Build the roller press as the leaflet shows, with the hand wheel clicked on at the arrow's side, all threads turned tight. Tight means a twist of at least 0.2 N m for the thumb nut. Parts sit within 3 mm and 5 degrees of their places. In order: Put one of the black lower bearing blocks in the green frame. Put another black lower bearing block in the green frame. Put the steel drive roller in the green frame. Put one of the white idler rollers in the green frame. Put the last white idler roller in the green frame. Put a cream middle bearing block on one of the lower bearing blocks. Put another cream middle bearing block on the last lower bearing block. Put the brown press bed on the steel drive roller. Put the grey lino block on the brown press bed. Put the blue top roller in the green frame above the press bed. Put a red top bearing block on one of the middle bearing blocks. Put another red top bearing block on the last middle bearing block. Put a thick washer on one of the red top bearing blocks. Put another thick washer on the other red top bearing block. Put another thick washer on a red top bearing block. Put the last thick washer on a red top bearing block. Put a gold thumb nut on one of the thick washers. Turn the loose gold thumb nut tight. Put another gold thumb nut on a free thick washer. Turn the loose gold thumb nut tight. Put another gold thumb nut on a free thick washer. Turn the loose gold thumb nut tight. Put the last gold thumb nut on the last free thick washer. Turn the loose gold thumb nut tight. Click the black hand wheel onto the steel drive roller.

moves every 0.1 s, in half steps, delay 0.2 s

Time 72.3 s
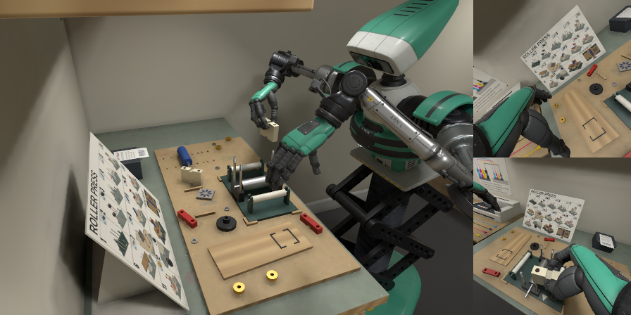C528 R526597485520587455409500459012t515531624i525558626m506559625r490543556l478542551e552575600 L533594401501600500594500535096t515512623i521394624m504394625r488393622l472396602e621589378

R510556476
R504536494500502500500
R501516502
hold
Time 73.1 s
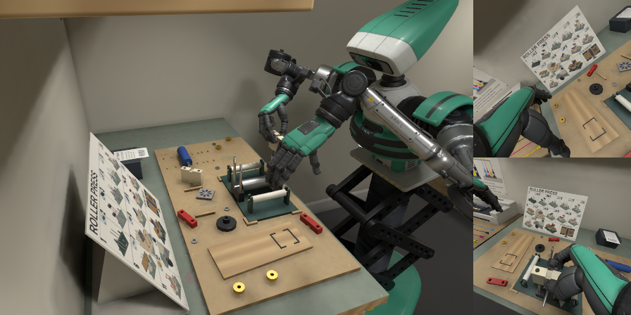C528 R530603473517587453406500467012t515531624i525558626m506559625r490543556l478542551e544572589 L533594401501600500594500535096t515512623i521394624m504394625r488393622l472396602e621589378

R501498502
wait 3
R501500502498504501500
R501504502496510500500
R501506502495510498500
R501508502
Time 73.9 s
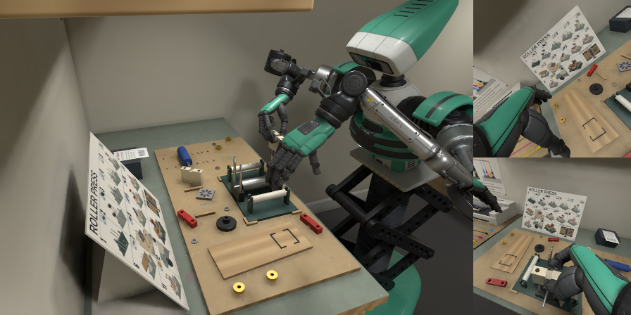C528 R530603473516587453405500468012t515531624i525558626m506559625r490543556l478542551e544572589 L533594401501600500594499535096t515512623i521394624m504394625r488393622l472396602e621589378

R500508500
R500510500
R500510500
R501510502
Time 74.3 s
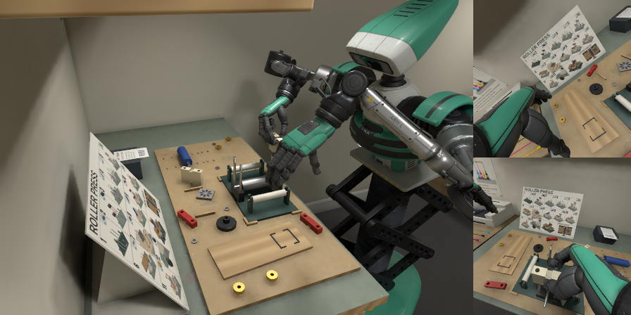C528 R530605473515585450404500472012t515531624i525558626m506559625r490543556l478542551e544573589 L533594401501600500594499535096t515512623i521394624m504394625r488393622l472396602e621589378

R500510500
R500510500
R502508499t506526490m499489495
R500508500
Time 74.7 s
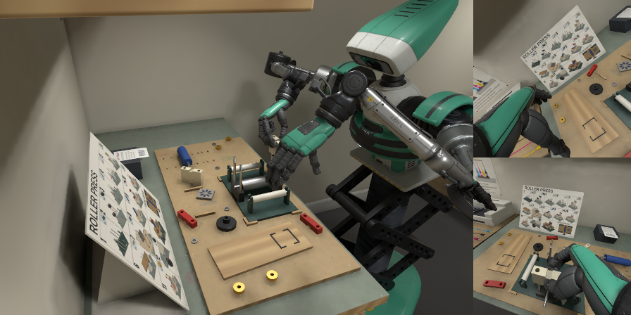C528 R530607473515585450404500472012t515531624i525558626m506559625r490543556l478542551e544574589 L533593401501600500594500535096t515512623i521394624m504394625r488393622l472396602e621589378

R500510500
R501510502
R501510502
R500510500
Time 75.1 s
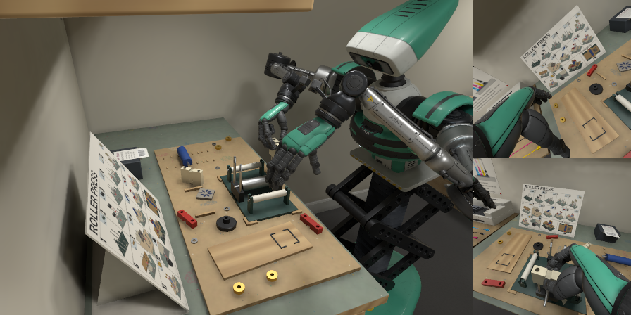C528 R530610473515585450404500472012t516531624i525558626m506559625r490543556l478542551e544575589 L533594401501600500594500535096t515512623i521394624m504394625r488393622l472396602e621589378

hold
R500504500
R500498500
hold
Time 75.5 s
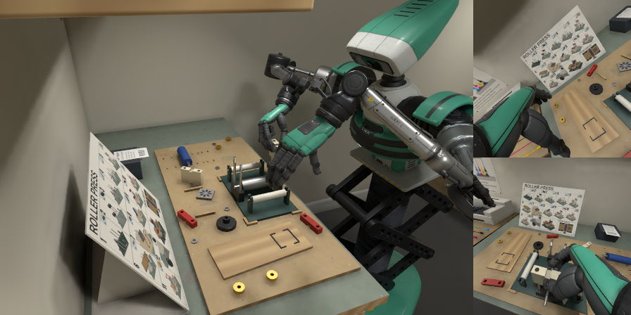C528 R530611473515585450404500472012t516531624i525558626m506559625r490543556l478542551e544576590 L533593401500600500594500535096t515512623i521394624m504394625r488393622l472396602e621589378

Rt503526490m500490495
hold
hold
hold
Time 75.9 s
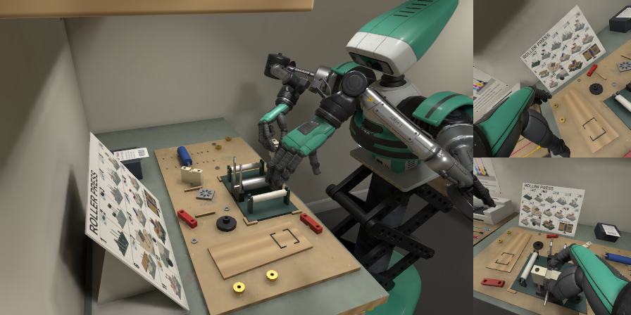C528 R530611473515586450404500472012t516531624i525558626m506559625r490543556l478542551e544576589 L533594401501600500594499535096t515512623i521394624m504394625r488393622l472396602e621589378

R501500502498500501500
R498500501496500500500
hold
R500500500
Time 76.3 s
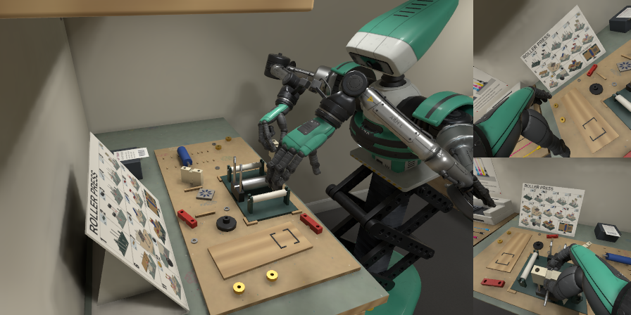C528 R530611473515585450404500472012t515531624i525558626m507559625r490543556l478542551e544576590 L533594401501600500594499535096t515512623i521394624m504394625r488393622l472396602e621589378

R504500498
hold
R504498500
R503498503
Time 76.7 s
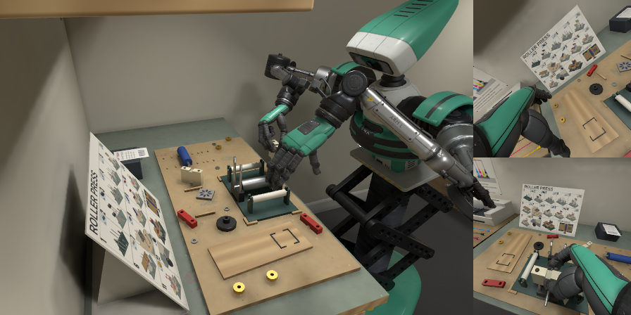C528 R530611473515585449404500472012t515531624i525558626m507559625r490543556l478542551e544577590 L533593401501600500594500535096t515512623i521394624m504394625r488393622l472396602e621589378

hold
R499500503
R497500503
R496500502
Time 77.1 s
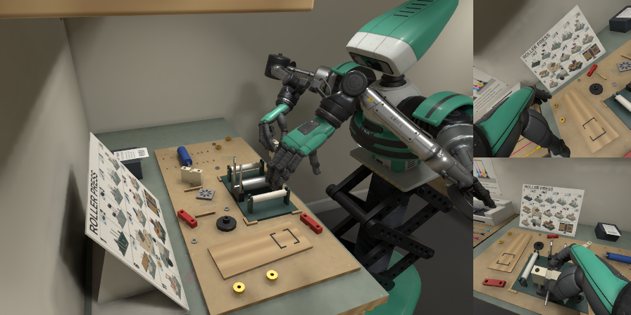C528 R531611473515585449404500472012t515531624i525558626m507559625r490543556l478542551e544577590 L533594401501600500594499535096t515512623i521394624m504394625r488393622l472396602e621589378

hold
R499500498
R501500497
R502502499
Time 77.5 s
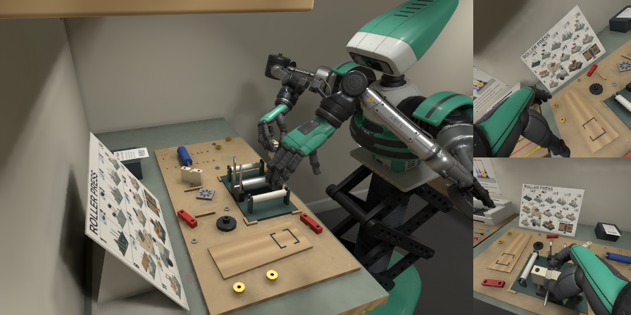C528 R530611473515585449404500472012t515531624i525558626m507559625r490543556l478542551e545577591 L533593401501600500594500535096t515512623i521394624m504394625r488393622l472396602e621589378

R502502499
R502504499
R502504499
hold
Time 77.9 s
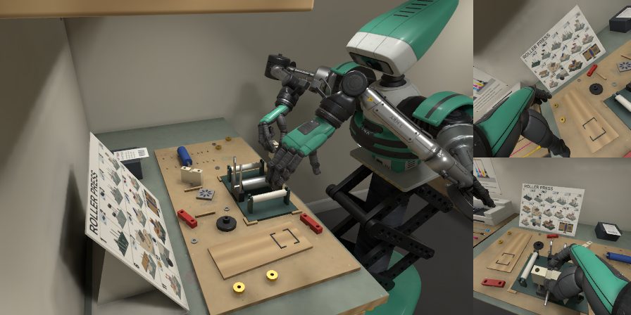C528 R530612473515585449404500472012t515531624i525558626m507559625r490543556l478542551e544577590 L533594401501600500594500535096t515512623i521394624m504394625r488393622l472396602e621589378

hold
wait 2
R501510502
R501522502
R500534500t505526490i496485493
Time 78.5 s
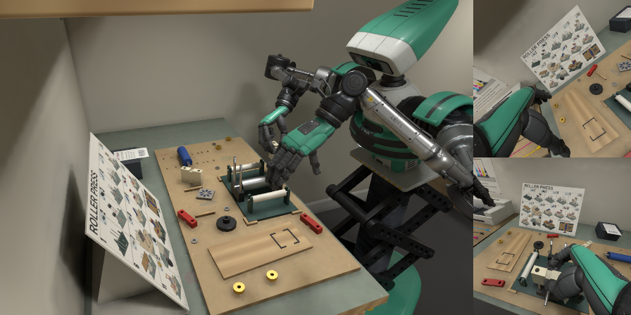C528 R530613473515585449404500472012t515531624i525558626m507559625r490543556l478542551e544577590 L533594401501600500594500535096t515512623i521394624m504394625r488393622l472396602e621589378

R500540500
R500546500
R500546500
R500536500
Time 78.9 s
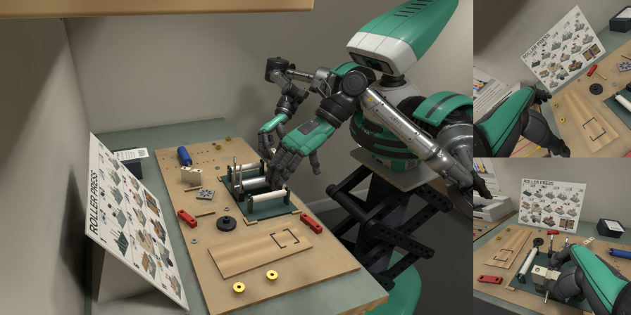C528 R530620473515585449404500472012t515531624i524558626m507559625r490543556l478542551e544580590 L533594401501600500594500535096t515512623i521394624m504394625r488393622l472396602e621589378

R501526502
R500518500e499502498
R500514500
R500508500
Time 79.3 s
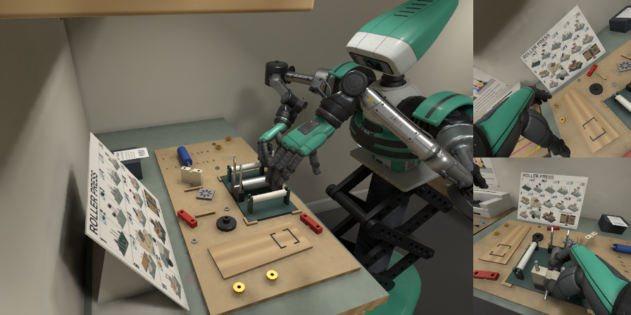C528 R530628473515585449404500472012t516531624i523558626m507559625r490543556l478542551e544584590 L533594401501600500594500535096t515512623i521394624m504394625r488393622l472396602e621589378

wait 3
Lr500502500
Li501500500m501500500r500520501l501508504
Li502500500r501552487l503537506
Lm502500500r502563458l507561486
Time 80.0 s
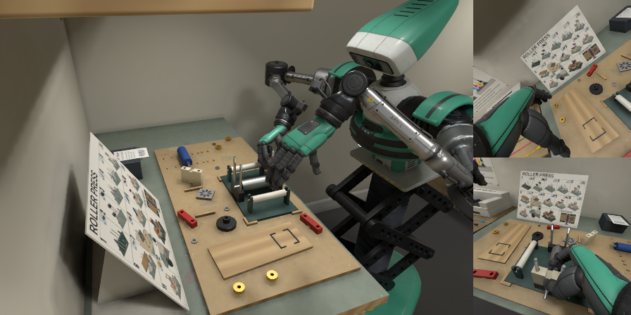C528 R530629473515585449404500472012t516531624i523558626m507559625r490543556l478542551e544584590 L533594401501600500594500535096t515512623i521394624m504394625r488393622l472396602e621589378

Li502500500r502543447l506555457
Lr502516459l505528453
Lr501502485l501504471
Lr500500498l500499491
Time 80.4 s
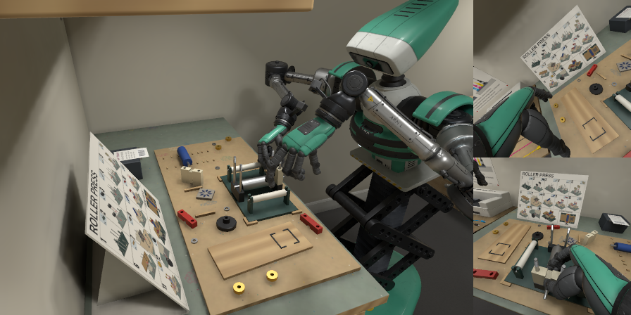C528 R530629473515585449404500472012t516531624i523558626m507559625r490543556l478542551e544584590 L533593401501600500594500535096t515512623i523394624m506394625r489459585l478457590e621589378

Rt503520494i498488496m499493497 Lr500500498l500499497
Rt501507498i500496499m499497499 Lr500500498l500500498
Rt500499500i500501500m500501500 Lr500500498
Rt500499500i500501500 Lr500500498
Rt500498500i499502500m501502500
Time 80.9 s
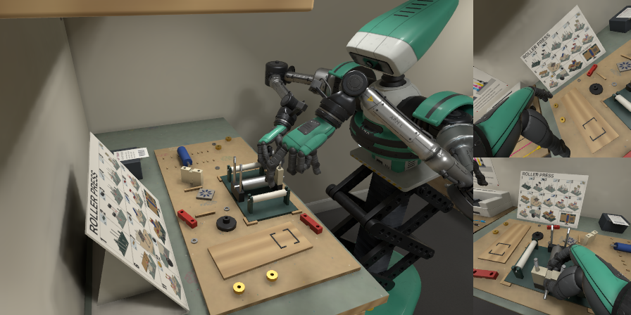C528 R530629473515585449404500472013t515531624i524559626m507559625r490543556l478542551e544584590 L533593401501600500594500535096t515512623i524395624m506394625r490460568l479461560e621589378

Rt500498500i499502500m500502500
Rt500495500i500507500m500506500r500499501l500499501
Rt500493500i500510499m500509500r501497503l500500503
Rt500496500r500498506l500499504
Rm499504500r500499504l501497504
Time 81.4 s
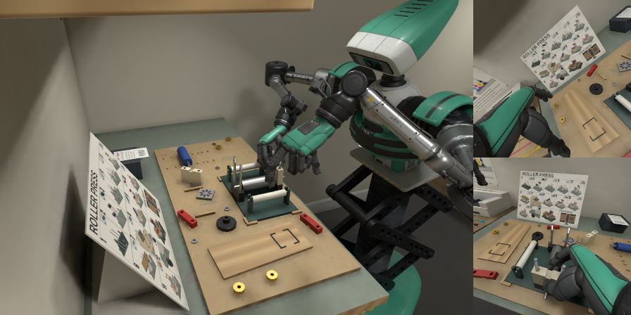C528 R530629473515585449404500472019t515528624i523561626m507562625r490543556l478542551e544584590 L533594401501600500594500535096t515512623i524395624m506394625r490460566l479461559e621589378

Ri500501500r500500503l501498505
Rr500500502
Rr500500502 L497500503t500497501i500506501m500503500
Rr500500502l501500502 L483504520503494503500t500492501i500511501m500508500
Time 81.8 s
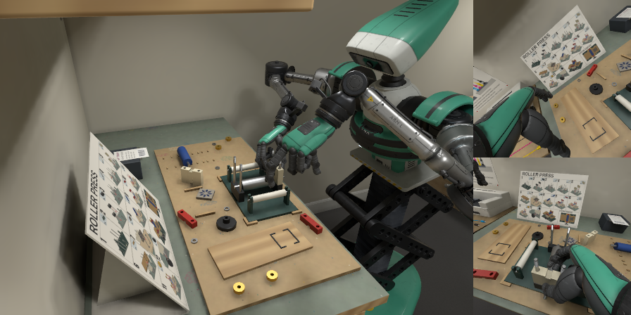C528 R530629473515585449404500472032t515523624i523571625m506570625r490540561l478539556e544584590 L533593401501600500594500535096t515512623i524395624m506394625r490460566l479461559e621589378

Rr500500502 L466510543508486508500t500488501i500514501m500512500
Rr500500502 L447518568512478512500t500489500i500512500m500512500
R501498502r500500502 L432524585515474515500t500488500i500511500m500512500
R498486510 L424526593516472517500t500488500i500511500m500512500
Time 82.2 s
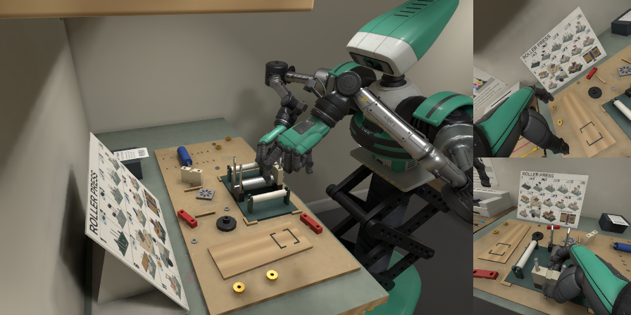C528 R530629473515585449404500472032t515523624i523570625m506570625r490540564l479539559e544584590 L530594404499600502593500538091t515507624i524403626m506399625r490460566l479461559e617590379

R493472518 L423526596516472517500t500486500i500511500m500512500
R487456536503500501500 L424524598516472517500t500488500i500511500m500512500e428510555
R479450552507498501500 L426524597518472516500t500490500i500505500m500510500
R463454570515498505500 L425524595517472519500t500497500i500504500m500505500
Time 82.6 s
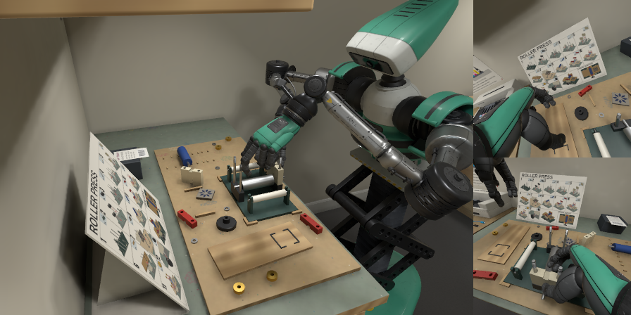C528 R530626475515585449404500472032t515523624i523570625m506570625r490540566l479539560e545583592 L513600424486598512582505557057t515490624i524419626m506416625r490460566l479461559e602594388

R448464583520498507500 L423526596517472519500t500498500m500503500
R441472590525498507500 L423528596517472519500t500498500i500503500m500502500
R439476591527498508500e536492534 L424526598516470517500t501486497i499508498m500508498r500499498l500500498e443504592
R439478591527498508500e531492528 L426526597516470517500t500498500i500501500m500501500r500499500l501500500e448500598
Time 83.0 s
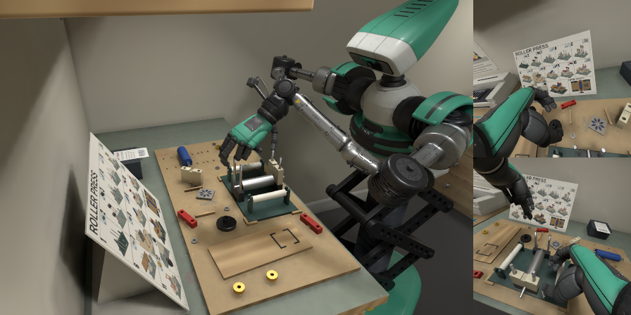C528 R522618489513589457404500471032t515523624i523570625m506570625r490540566l479539560e553581602 L496605444471594519568507573041t515482624i524426626m506425625r490460566l479461559e587596402

R439478591527498508500e527496523 L425524595517472519500i500498500l500500501e455498604
R440478593527496508500e523500518 L425530595517472519500r500500501e461492612
R439478591528496510500 L427534594516472517500e469470615
R439478591528498510500 L440558578513476514500e480470600
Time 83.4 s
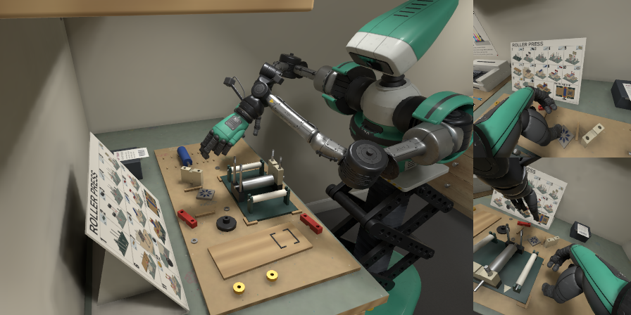C528 R509613509508596474405500470032t515523624i523570625m506570625r490540566l479539560e559580608 L480610463456587522551505586033t515477624i523429625m506428625r490460566l479461559e576597422

R444480587525498509500 L454580556511482511500e491484580
R454484572521498508500 L474582526508490508500e497502545
R468488548516500506500 L490562507e501512517
R484492524 L501534497e502510499
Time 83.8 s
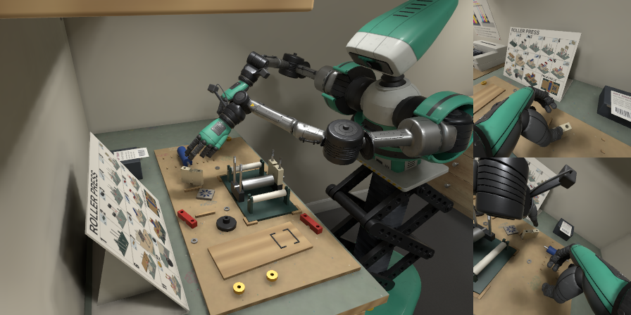C528 R497609528503600493405501467032t515523624i523570625m506570625r490540566l479539560e563580610 L466622480444580521536501593037t515479624i524427625m506427625r490460566l478461560e571592443

hold
L501500497
hold
hold
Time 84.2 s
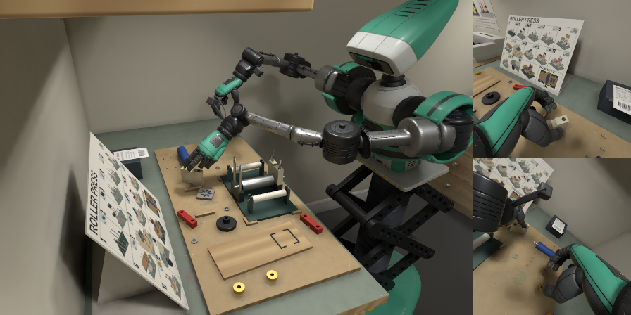C528 R492608535501600500405500467032t515523624i523570625m506570625r490540566l479539560e563579611 L465630481442579521534500594037t515479624i524427625m506427625r490460566l478461560e571594445

hold
hold
R501500497
hold
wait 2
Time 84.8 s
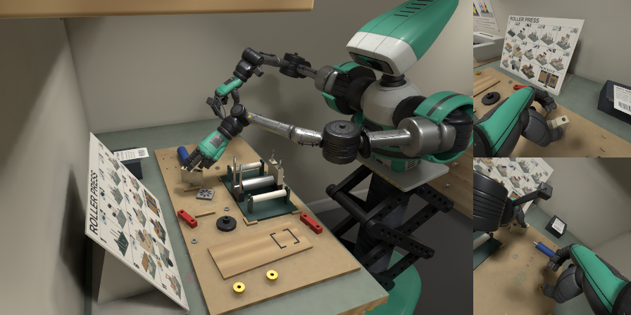C528 R492608535500600500405500467032t515523624i523570625m506570625r490540566l479539560e563579611 L465630481442579521534500594037t515479624i524427625m506427625r490460566l478461560e571594445

L499516498
L499534498
L500542500
L501536502t500497500i500502500m500503500
L502522499t500495500i500505500m500505500
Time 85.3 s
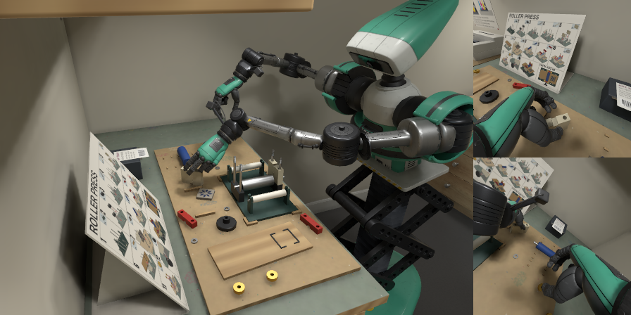C528 R492608535500600500405500467032t515523624i523570625m506570625r490540566l479539560e563579611 L465634480442579521534500594037t515479624i524427625m506427625r490460566l478461560e571595446

L502512499t500495500
Lt500495500i500505500m500505500
Lt500496500i500505500m500505500
L500500500t500496500i500505500m500505500
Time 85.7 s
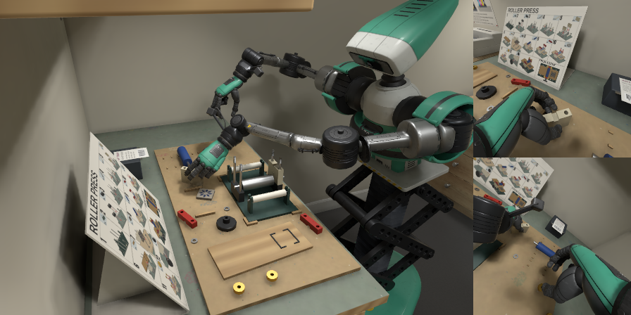C528 R492608535500600500405500467032t515523624i523570625m506570625r490540566l479539560e563579611 L465639481442579521534500594029t515475624i524431625m506431625r490460566l478461560e572598446

Lt500496500i500505500m500505500
Lt500496500i500505500m500505500
Lt500496500i500505500m500505500
Lt499500500i500505500m501500500
